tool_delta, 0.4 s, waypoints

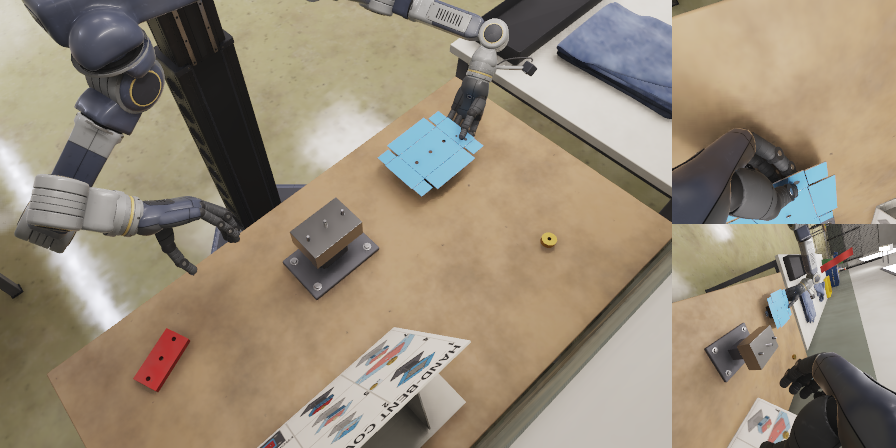R -262 728 394, 39 85 -35, 67 0 75, 64, tips 15 7 125, 21 86 126, 4 86 125, -12 87 122, -28 89 109. L 226 949 796, -47 9 -88, -5 -100 -8, 0, tips 17 -42 124, 27 -53 125, 4 -53 124, -12 -53 121, -27 -53 109. Base. Camera 1005, -6 86 51, 100 7 0

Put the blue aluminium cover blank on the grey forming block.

R500500500500500500501t500500500i500500500m500500500r500500500l500500500 L496538517476502506500t501471486i493516492m501508496r501503499l500501500 B500500500
